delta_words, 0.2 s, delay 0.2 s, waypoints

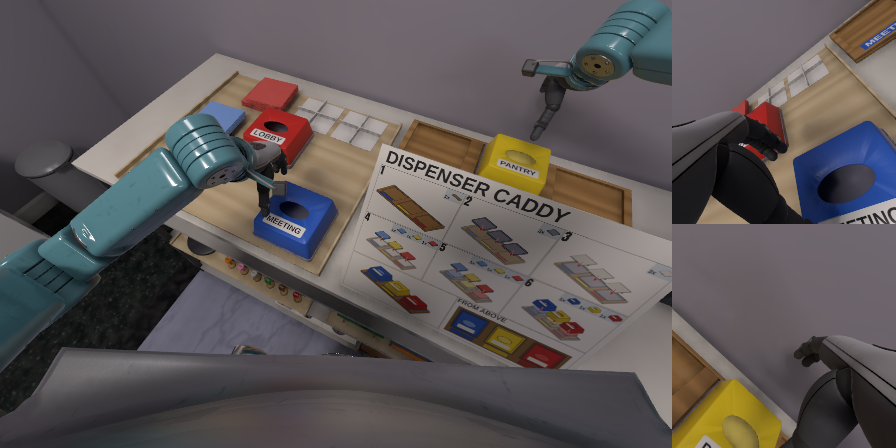R 423 379 488, 8 100 1, 46 -5 88, 96, tips 15 -32 110, 21 125 111, 4 126 113. L -124 439 345, 0 100 0, -18 0 -98, 92, tips 15 11 123, 21 -95 125, 4 -97 125. Base. Camera 565, 0 86 51, 100 0 0

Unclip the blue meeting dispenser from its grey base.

R left 90 up 10 away 20 tipnear 1 ccw 5 tipleft 1t500500500m500500500 L right 80 down 2 near 20 cw 3 close 29t500481501i500512500m500512500 B500501500
